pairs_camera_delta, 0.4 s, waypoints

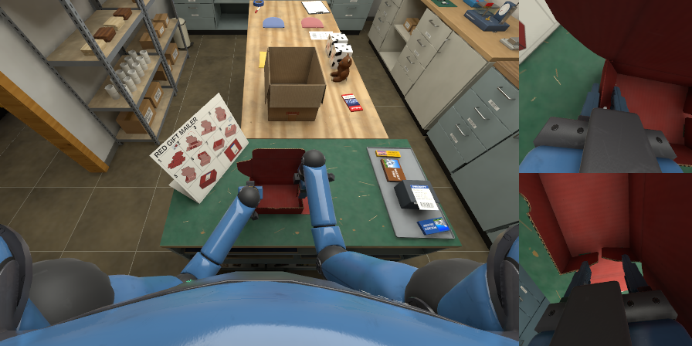R 180 70 869, -1 50 86, -2 -86 50, 59. L -35 74 889, 0 -4 100, 100 -1 0, 25. Base. Head 0 58. Camera 850, 0 -53 -85

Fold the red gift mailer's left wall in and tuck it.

R: position x=+1 y=+10 z=+11 rotation rx=-1.7 ry=-0.2 rz=-0.2 grip=+3 | L: position x=-4 y=+8 z=+25 rotation rx=+7.0 ry=-0.1 rz=+0.0 grip=-4 | base forward=+0 left=+0 turn_left=+0.0
